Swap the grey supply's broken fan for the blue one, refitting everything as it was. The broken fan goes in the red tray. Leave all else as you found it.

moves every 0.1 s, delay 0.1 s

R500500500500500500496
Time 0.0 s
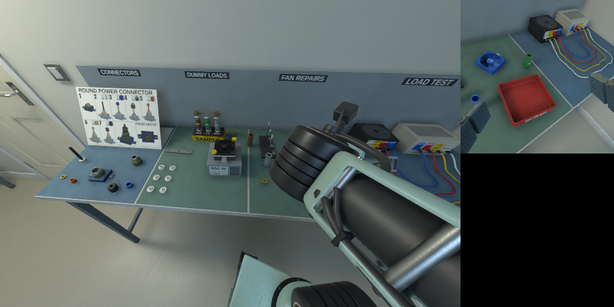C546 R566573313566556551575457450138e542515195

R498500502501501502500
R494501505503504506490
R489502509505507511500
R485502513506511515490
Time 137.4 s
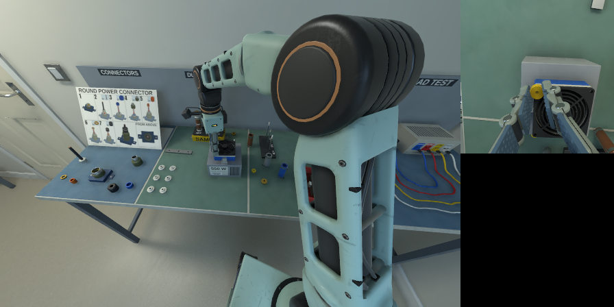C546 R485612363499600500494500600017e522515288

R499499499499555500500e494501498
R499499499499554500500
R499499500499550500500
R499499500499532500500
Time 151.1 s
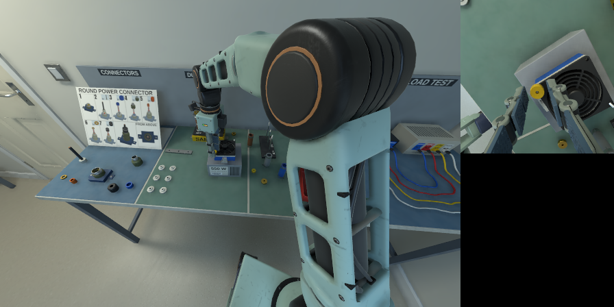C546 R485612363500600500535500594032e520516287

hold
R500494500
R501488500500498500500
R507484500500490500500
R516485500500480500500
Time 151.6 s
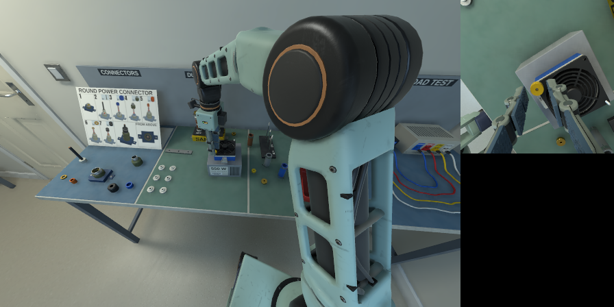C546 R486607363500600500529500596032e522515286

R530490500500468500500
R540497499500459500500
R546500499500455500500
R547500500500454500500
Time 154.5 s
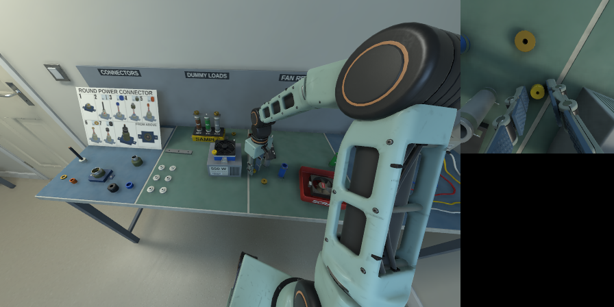C546 R529643361501600500418501442031e546518295

R500500500500500500480
hold
hold
hold
hold
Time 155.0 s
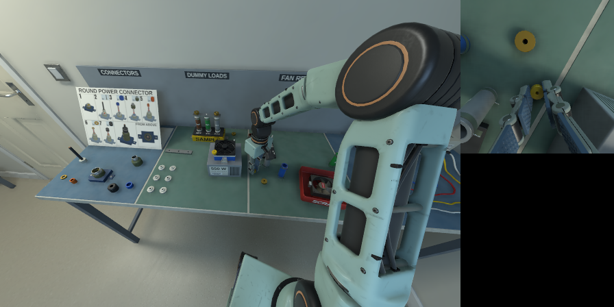C546 R529643361501600500418501442018e546518295

hold
hold
hold
R500494500
R500487500500498500500
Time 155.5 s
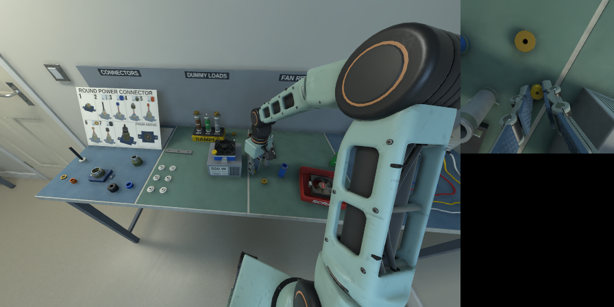C546 R529642361501600500418501442018e546518294

R500478500500487500500
R500471500499474500500
R500465500499464500500
R500463500500459501500
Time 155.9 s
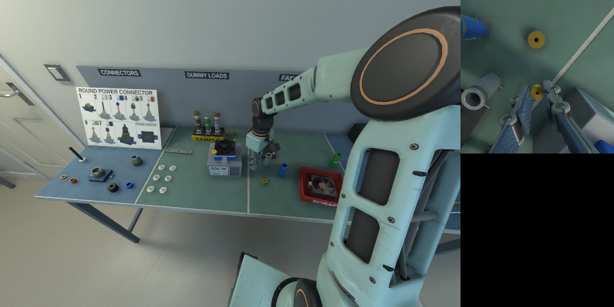C546 R529630362501600500443500418018e548515289

R500461500500457501500
R500461500500456500500
R498464501500456500500
R495467504499456500500
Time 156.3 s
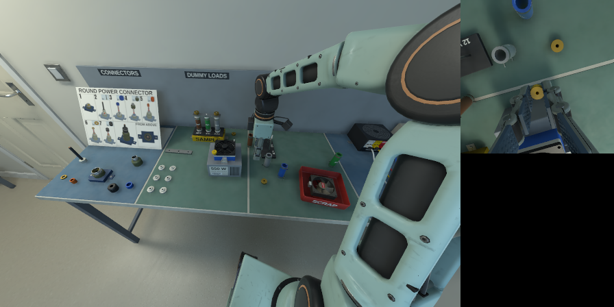C546 R528612362500600500512500401018e551512283

R490473508499456500500
R485481512500456500500
R480488517500456500500
R476494520500457500500
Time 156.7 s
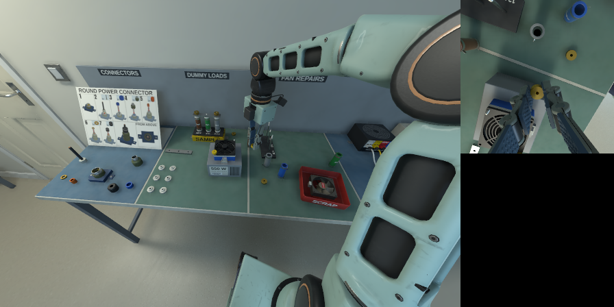C546 R522604367500600500564499423018e553514288

R471498524500456500500
R470500524501457500500
R473501522501460501500
R477500519501466501500
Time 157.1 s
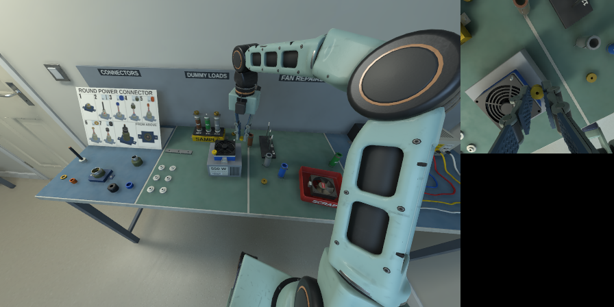C546 R511603377501600499597499476018e551523301

R484501513500477501500
R490502508500486500500
hold
R499500501501498500500
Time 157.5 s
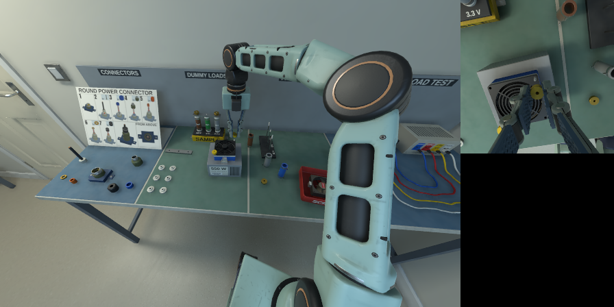C546 R506604381501600499600499500018e549528306

hold
R500500500
hold
R500502501
R500503502
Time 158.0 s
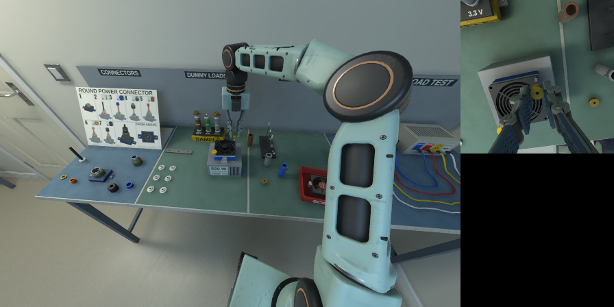C546 R506604381501600500600499500018e549528306

R500505503
R499505503
R500505503
R500505502
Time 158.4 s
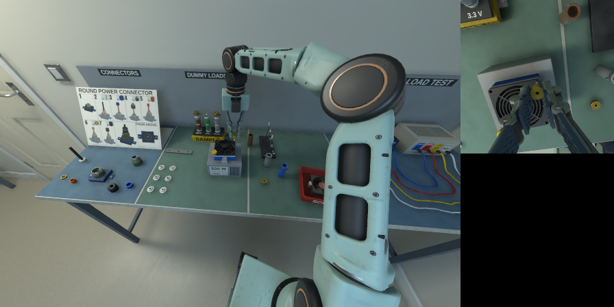C546 R506606383501600500600499500018e549529307

R500506502
R500506501
R500505501
R500505500e504503503
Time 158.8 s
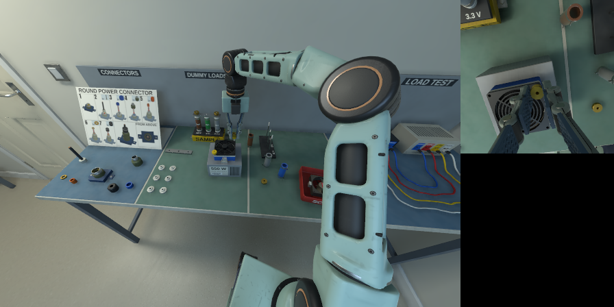C546 R506609383501600500600499500018e549530308

R500506500e504503503
R500506500
R500507500
R500505500
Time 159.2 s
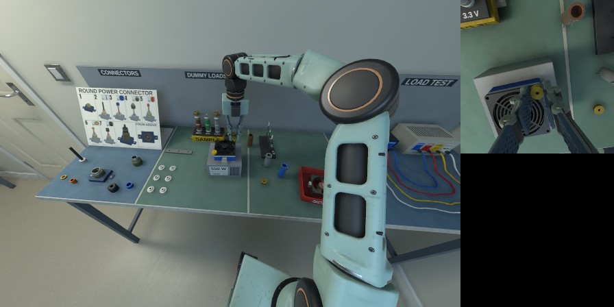C546 R506611383501600500600499500018e550531309

hold
hold
R500502501500523500500
R500502501500546500500
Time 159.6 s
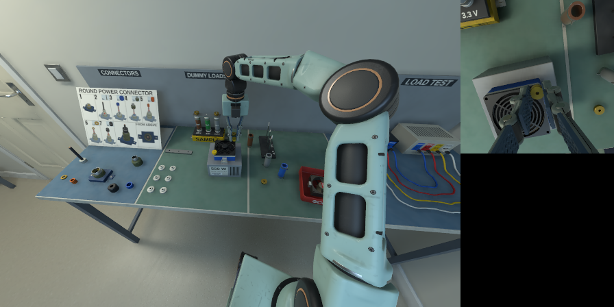C546 R506611383500600500598500478018e549531309

R500502501500555500500
R499502501500555500500
R499502501500556500500
R499502501500556500500
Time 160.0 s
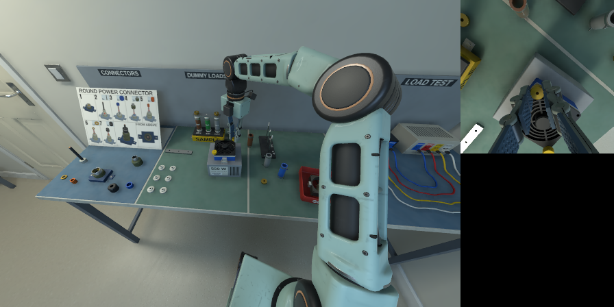C546 R506611383500600500559500419018e545528306

R499502501500555500500
R499502501500556500500
R499502501500557500500
R499502501499555499500
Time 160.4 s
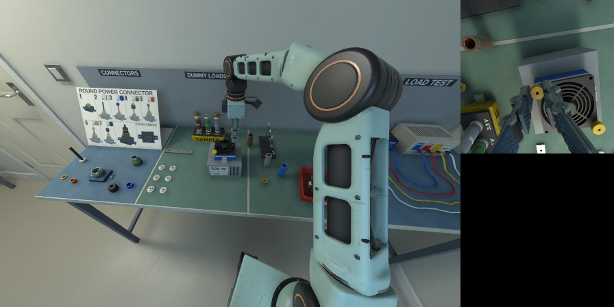C546 R506611383500600500481500402018e540525304

R499502501499555500500
R499502501500555500500
R499502501500556500500
R499502501500555500500
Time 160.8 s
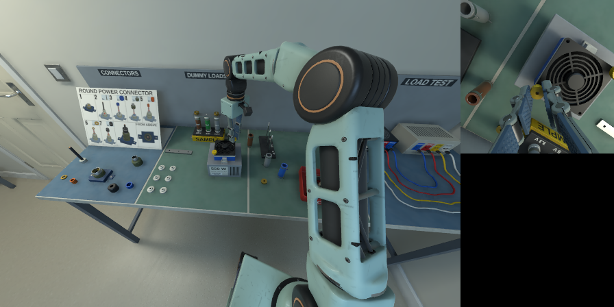C546 R506611383500600500415500447018e535524303

R499502501500555500500
R499502501500556500500
R499502501500556500500
R499502501500556500500
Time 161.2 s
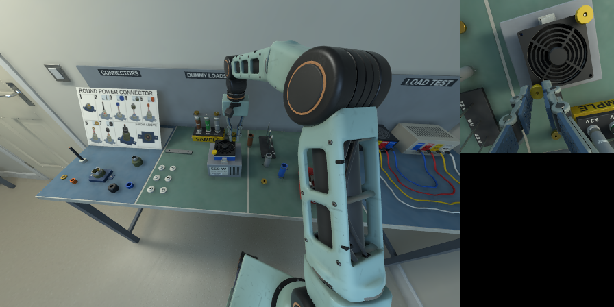C546 R506611383500600500403500525018e531523301

R498502501500556500500
R498502501500555500500
R499502501500556500500
R499502501500555500500
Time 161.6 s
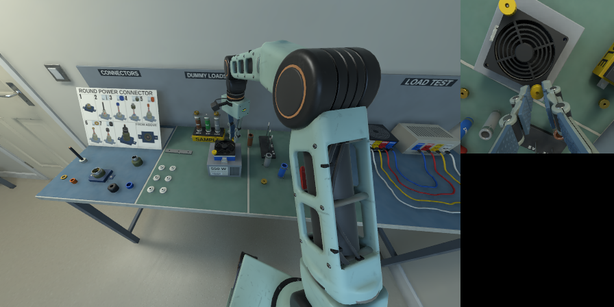C546 R506611383500600500452500588018e526523300

R498502501499556500500
R498502501499556500500
R498502501500556500500
R498502501500556500500
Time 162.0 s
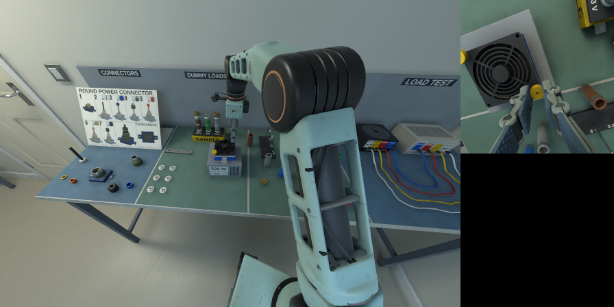C546 R506611383500600500533500594018e521523299

R498502501500555500500
R498502501500551500500
R498502501500533500500
hold
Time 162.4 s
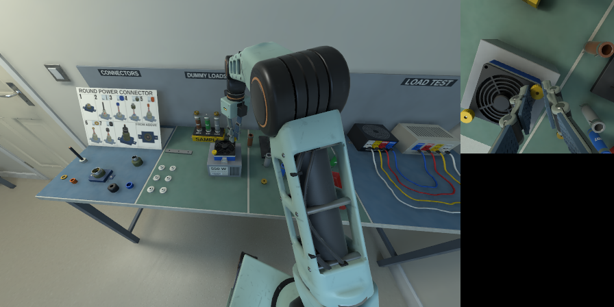C546 R506611383500600500586500551018e517524298

hold
hold
R499501500500497500510
R499501500500491500500
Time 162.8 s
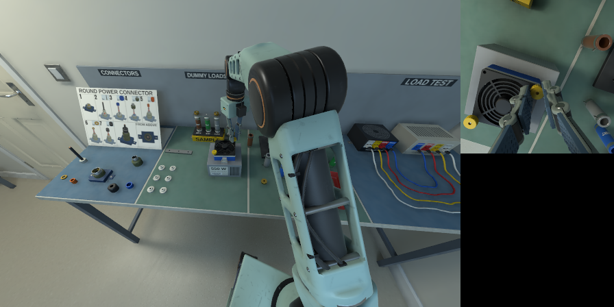C546 R506612383500600500585500553020e517524298

R500500500500473500500
R501499500500455501500
R501499500500447501500
R501500500501445500500
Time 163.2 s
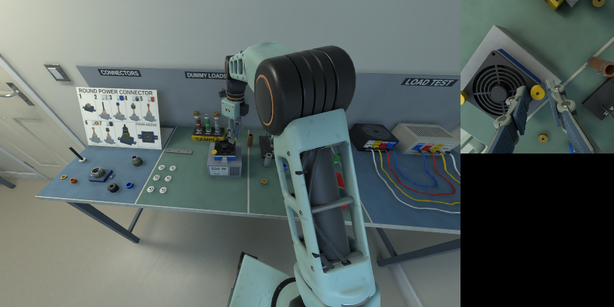C546 R506612383500600500544501590028e521523299

R500500500501445500500
R499500500500445500500
R500500500500447500500
R500500500500446500500
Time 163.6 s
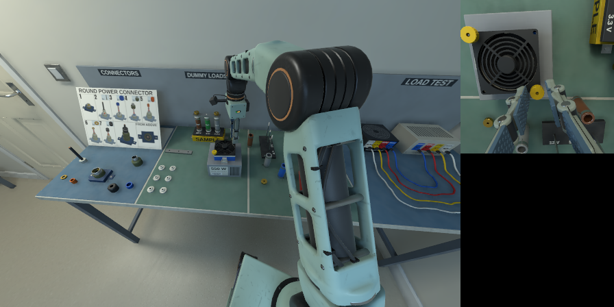C546 R506612383500600500465500594028e525523299

R500500500500445500500
R500500500500446501500
R500500500500446501500
R501500500501446500500
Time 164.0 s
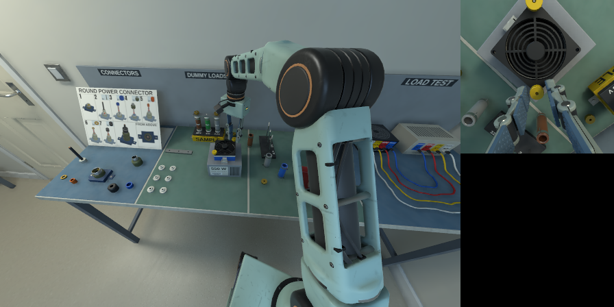C546 R506611383500600500404500529028e530523301

R500500500501445500500e514502504
R500500500500445500500
R501500500500446500500
R500500500500446500500
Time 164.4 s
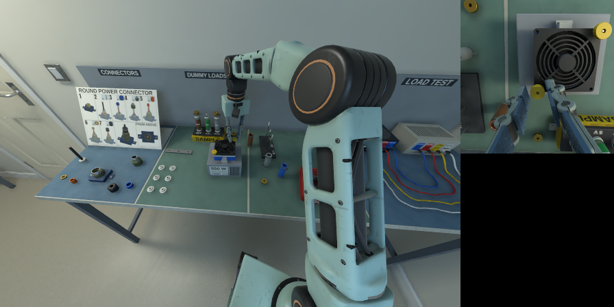C546 R506611383500600500409500459028e535524302

R500500499500445500500
R500500500500445500500
R500501500500446500500
R500500500501446501500
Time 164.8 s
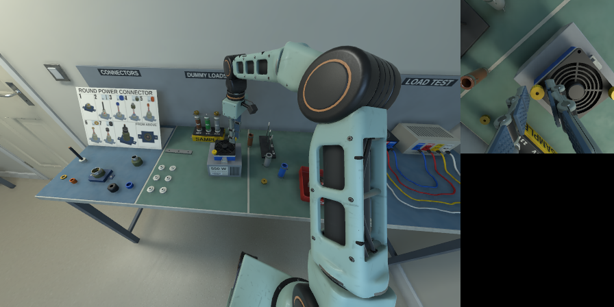C546 R506611383500600500477500403028e539525304

R501500500501446501500
R501500500500446500500
R500501500500446500500
R500500500500446500500
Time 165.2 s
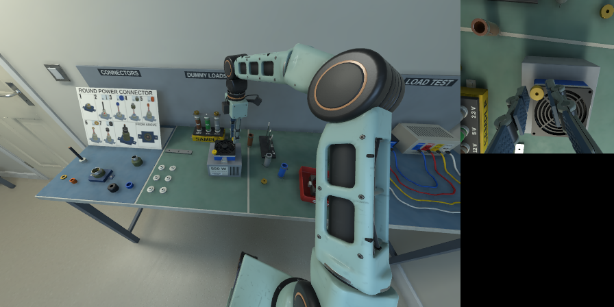C546 R506611383500600500546500411028e544527305

R500499500501446500500
R499500500501446501500
R500501500500446500500
R501500500500450500483
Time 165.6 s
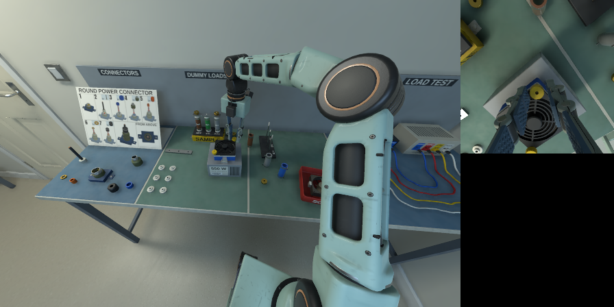C546 R506611383500600500598500481028e549529307

R500500500500472500500
R500500500500498500500
R501500500500526500500
R501500500500545500500
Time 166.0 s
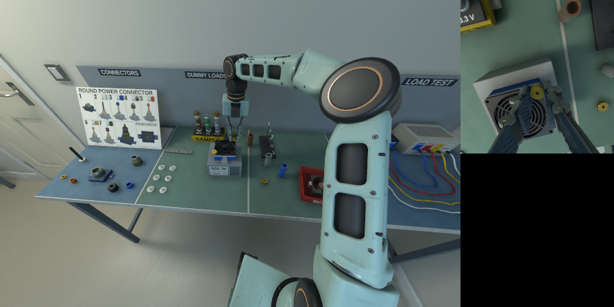C546 R506611383500600500598500481019e549530308

R501500500500553499500
R501500500499555499500
R501500500499554500500
R501500500499555499500
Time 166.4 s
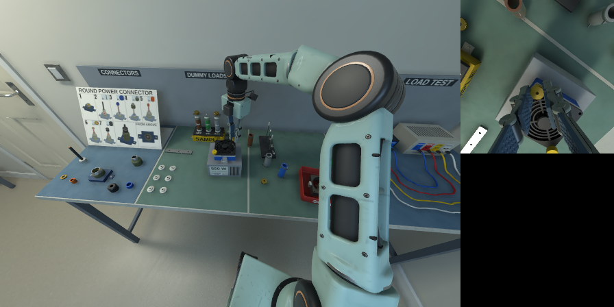C546 R506611383499600500555500417018e545527305

R501500500499555499500
R501500500499555499500
R501500500499554499500
R500500500499555499500e492497497
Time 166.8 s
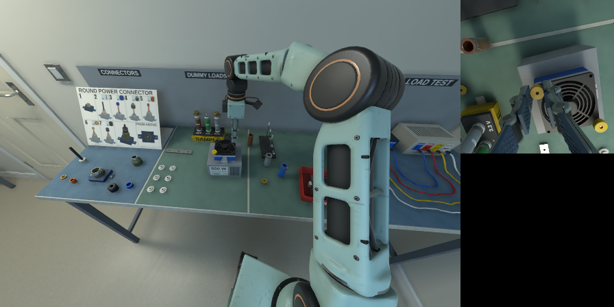C546 R506611383499600500477500403018e540525304

R500500500499555499500
R500500500499555500500
R500500500499555500500
R500500500499555500500
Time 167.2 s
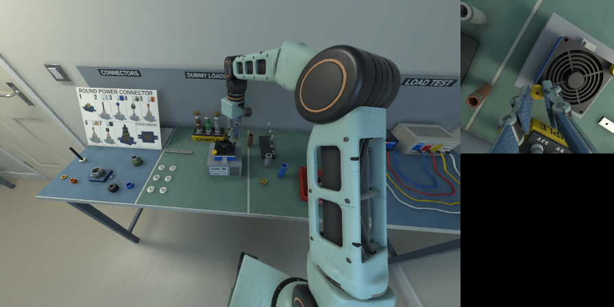C546 R506612383500600500413500450018e536524302

R500500500499554500500
R500500500499554500500
R500500500500555500500
R500500500500555500500
